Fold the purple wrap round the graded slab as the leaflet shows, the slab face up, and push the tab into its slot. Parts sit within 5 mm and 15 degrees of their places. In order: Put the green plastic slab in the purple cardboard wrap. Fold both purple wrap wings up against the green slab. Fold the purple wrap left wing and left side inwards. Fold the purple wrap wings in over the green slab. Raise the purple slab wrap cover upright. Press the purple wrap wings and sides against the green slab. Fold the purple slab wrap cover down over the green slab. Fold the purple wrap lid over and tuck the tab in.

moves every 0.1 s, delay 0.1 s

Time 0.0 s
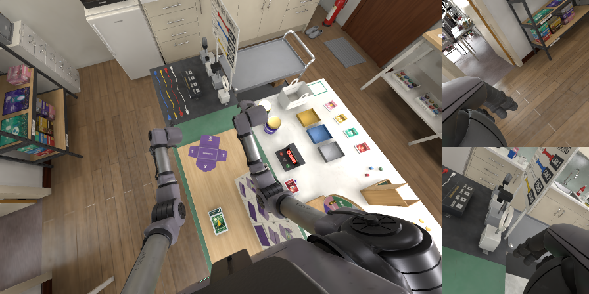C570 R531673353493600506496493600096t515488623i526605624m505606625r484606622l460602603e552648249 L424699316499600507598500517096t515512623i526395624m505394625r484394622l460398603e461638235

hold
Lm500502500
Lm500519499r501511501l500502501
Lm500544485r504542494l505524507
Lm500555462r505563467l511553495
Li500501500m500541456r503551448l512560467
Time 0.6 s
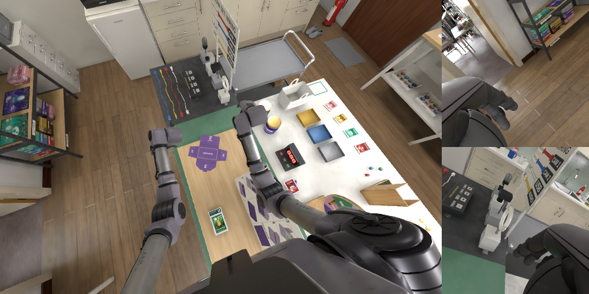C570 R531673353493600506496493600096t515488623i526605624m505606625r484606622l460602603e552648249 L424699316499600507599500517086t515512623i526395624m505428617r487423620l464413609e461638235

Lm500518469r501522457l507538454
Lr500504479l502510466
Li500499500m500501494r500501493l499499485
Lm500500495r500500495l500499494
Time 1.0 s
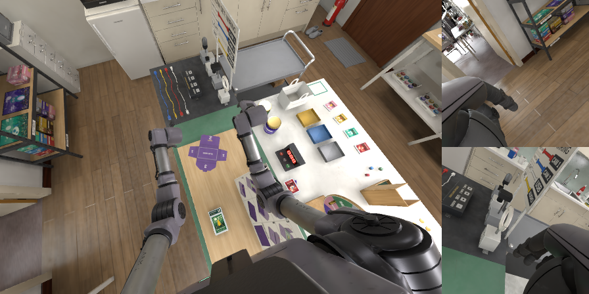C570 R531673353493600506496493600096t515488623i526605624m505606625r484606622l460602603e552648249 L424699316499600507598500517071t515512623i526396625m505457578r489460571l473463565e461638235

Rm500498500 Ll500500496
Rm500481499r501490501l500498501
Rm500456485r504458494l505476507
Rm500445462r505437467l511447495
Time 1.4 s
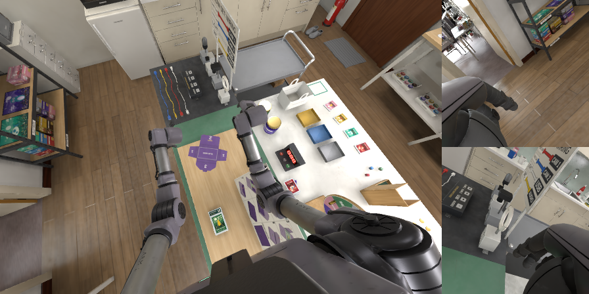C570 R531673353493600506496493600096t515488623i526605624m505594625r485599623l461600604e552648249 L424699316499600507599500517072t515512623i526395625m505457574r489460566l473462560e461638235

Ri500499500m500459456r503449447l512440467
Rm500482469r501478457l507462454
Rr500496479l502490466
Ri500501500m500499494r500499493l499501485
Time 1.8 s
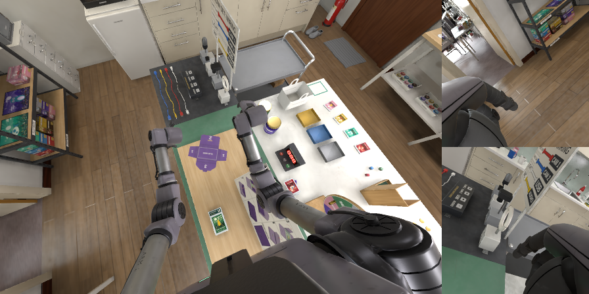C570 R531673353493600506496493600071t515488623i526604625m505544580r489540572l473536570e552648249 L424699316499600507599500517072t515512623i526395625m505457574r489460566l473462560e461638235

Ri500499501m500500495r500500495l500501494
R499498500500498501500t500503501i499492501l500500496 L494500501500503504500t500499501i500502501
R497495500501494503500t500507501i499488501 L483501501501508510500t500492502i499509502m500500499r500500499l500500499
R495493501502492504500t500510501i499488500 L479501501501511513500t500499500i500501500m500500501r500500499l500501500
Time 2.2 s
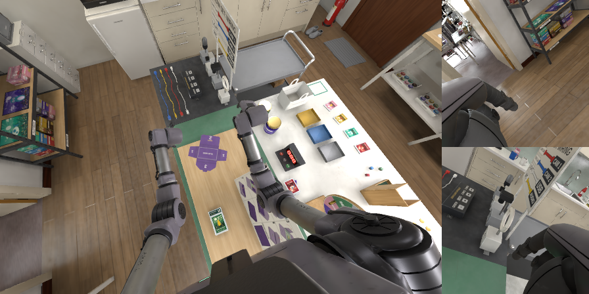C570 R531672353492599506494493600067t515489623i525599626m505543574r489540566l473538560e552648250 L422699317494600507599505514070t515512623i526396625m505457574r489460566l473462560e461638235

R494493500502491505500t500511500i499490495 L479500500501511514500t500499500i500499500m500500501r500499500l500500501
R493492501502491505500t500510498i499490491 L479498501501511515500r500500501l500500501
R493492501502491505500t500510493i499490487 L482498501500512515500
R491492501501491505500t500511489i499491489 L483497501499513515500
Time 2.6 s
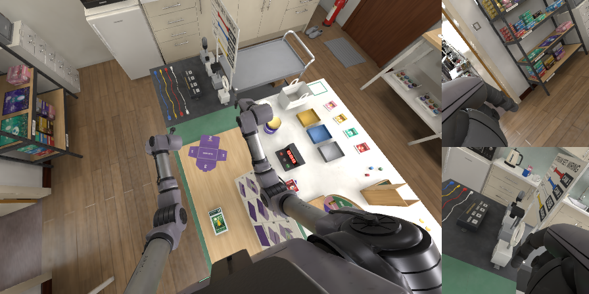C570 R528669353484598508481489598045t515503623i524583619m505543574r489540566l473538560e556649250 L412698317475596510597526497068t515510623i526397625m505457575r489460566l473463560e461641230

R491492501501492505500t500510486i500496493 L485496500499512514500
R489492502502492505500t500508492i500501500 L487496499499512514500
R489493502502491504500t500508501i499492497m500500499r500500499l500500499 L490496499498512514500
R491493501501492504500t500500498i500498499m500500501r500501500l500499500 L492496499498511512500
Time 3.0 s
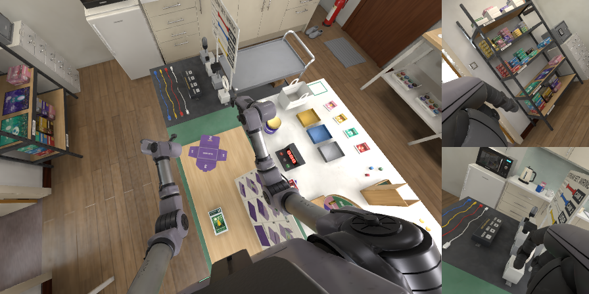C570 R523666354476597508470485594030t515516610i524578611m505543574r489540566l473538560e558648252 L405696317457589515587545478068t515510624i526397625m505457575r489460567l473463560e462643225

R493494501501494504500t500499499i500501500m500500501r500501500l500499500 L495496499498508509500
R494496501501496503500t501509494i500494498m500500498r500500498l500500499 L496497499498507508500
R494496501501496502500t500499499i500501500m500500499r500499500l500501500 L497497500499507507500
R493495501501494503500t500501499i500498499 L497497499498508508500
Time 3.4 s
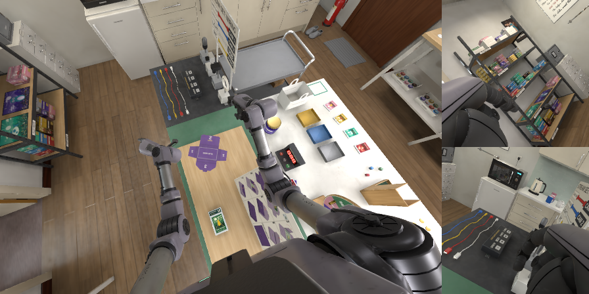C570 R520663354471595507462482591022t516521608i523572609m505544573r489540565l473537559e560648254 L402695317447583518576555466068t515509624i526397625m505457575r489460567l473463560e464645221

R491494501501493504500t499496500i500504501m500500501l500500501 L497496498497509511500
R489492502502492504500m500500501 L498496497496511513500
R487492502502491505500t500499500 L499495497495512513500
R488492502501491505500i500501500 L500495496495512513500
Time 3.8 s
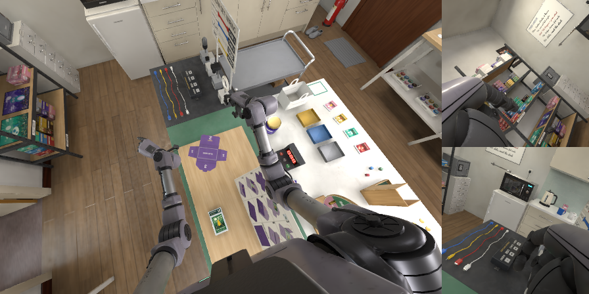C570 R515660355465594506453477585026t515518608i523575609m505543574r489540566l473538560e561647257 L401692316437575522560564452068t515509624i526397625m505457575r489460567l473463560e465647216

R488492502501492505500 L502496496495513513500
R488492502502492505500 L503496495494513513500
R488492501502491505500 L504497494494512513500
R487492502502491505500 L506498493494512512500
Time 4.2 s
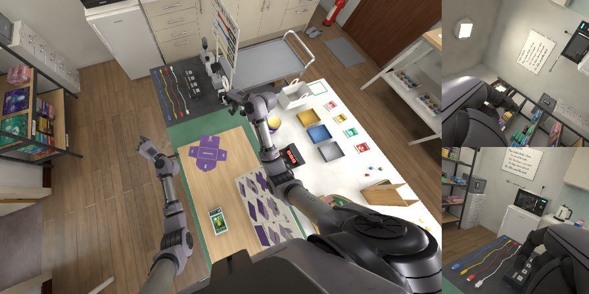C570 R509657356458591503444472578027t515518608i523575609m505543574r489540566l473537560e562645261 L401690315428564529535569437068t515509624i526397625m505457575r489460567l473463560e466649210

R487492502502491505500 L508499493494512511500
R487492502502491505500 L512501492494513510500
R488493502501492504500 L519504491495515508500
R488492502501492504500 L525506487497517505500
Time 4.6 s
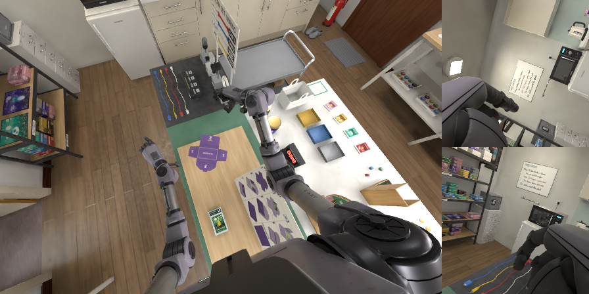C570 R503653356451587499436465569027t515518608i523575609m505543574r489540566l473537560e562643266 L406690312425555538511566426068t515509624i526397625m505457575r489460567l473463560e469651202

R488493502502491505500 L529506485498518501500
R488493502502492505500 L532506483498518499500
R487492502501492505500 L534505481498519499500e503501466
R487493502501491505500 L536503478499519499500e506498466
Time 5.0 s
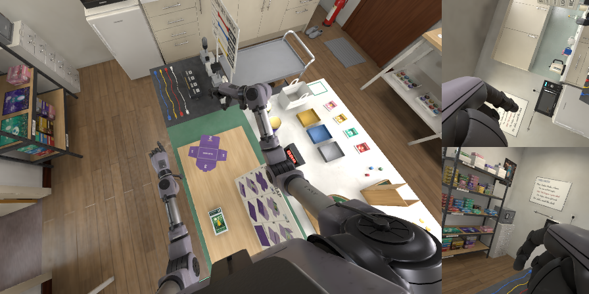C570 R498650357446584495431459559027t515518608i523575609m505543574r489540566l473537560e561640271 L420693305437555554489563423068t515509624i526397625m505457575r489460567l473463560e473652189

R488493502502491504500 L536499475499519498500
R489493502502492504500 L538498473499518498500
R488492502502492505500 L538497470498518499500
R487493502502491505500 L536496467497519502500
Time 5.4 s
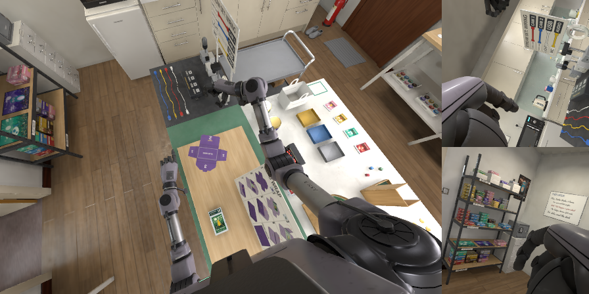C570 R492646358442580489426453549027t515518608i523575609m505543574r489540566l473537560e559637276 L437693294455557568469561427068t515509624i526397625m505457575r489460567l473463560e477651175

R488494503502491504500 L531496467497518505500
R488493502501491505500 L525497468496516508500
R488493502501492505500 L518499471495514510500
R490494502502492504500 L515500472494513511500
